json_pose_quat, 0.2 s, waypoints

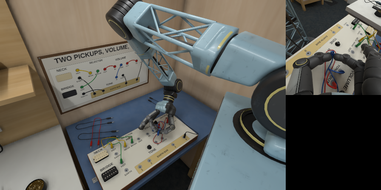R 400 -160 88, -12 76 -64, 96 26 13, 3, tips 0 -16 159, 30 94 176, 0 10 161, -30 94 177. Base. Camera 182 341 724, 44 -68 -59, -84 -55 2
{"arm": {"position": [0.400, -0.160, 0.088], "rotation": [0.300, -0.528, -0.734, -0.304], "gripper": 0.003, "thumb": [0.000, -0.016, 0.159], "index": [0.030, 0.094, 0.176], "middle": [0.000, 0.010, 0.161], "ring": [-0.030, 0.094, 0.177]}, "base": [0.000, 0.000, 0.000]}

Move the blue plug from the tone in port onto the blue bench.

{"arm": {"position": [0.397, -0.142, 0.083], "gripper": 0.000, "thumb": [0.000, -0.005, 0.153], "index": [0.030, 0.093, 0.177], "middle": [0.000, -0.006, 0.152], "ring": [-0.030, 0.093, 0.177]}}
